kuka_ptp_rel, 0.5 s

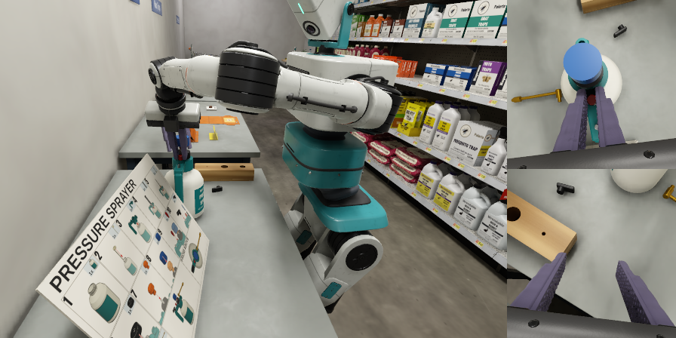R joints 85 55 -94 70 -63 86 -102, 487 -319 128, -18 43 -89, 92 40 0, 70. L joints 102 25 -100 92 -65 65 -35, 461 -13 220, -5 -40 -91, -99 12 0, 12. Torso joints 337. Base. Camera 399 787 536, -17 -90 -41, -98 16 6

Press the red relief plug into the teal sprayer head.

R: PTP_REL {A1 -0.02, A2 -0.05, A3 0.00, A4 -0.08, A5 0.00, A6 0.01, A7 -0.02}
L: PTP_REL {A1 -0.39, A2 -0.10, A3 -0.30, A4 0.07, A5 -0.48, A6 -0.52, A7 0.39}
L: GRIP(24.5)
